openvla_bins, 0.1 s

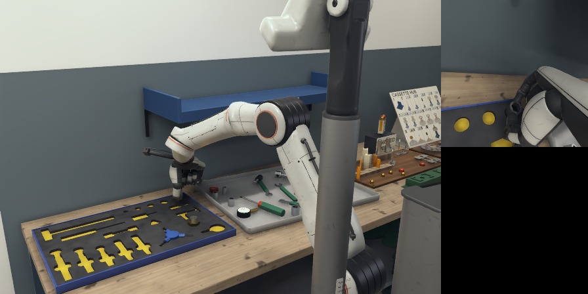R -148 171 1460, -10 92 37, 11 -36 93, 13, tips 25 41 154, 25 88 156, 9 63 89, -15 61 80, -31 59 72. Base. Camera 1436, -1 -96 -29

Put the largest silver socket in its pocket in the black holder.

128 129 128 128 128 128 0 128 128 128 128 128 128 128 128 128 128 128 128 128 128 128 128 128 128
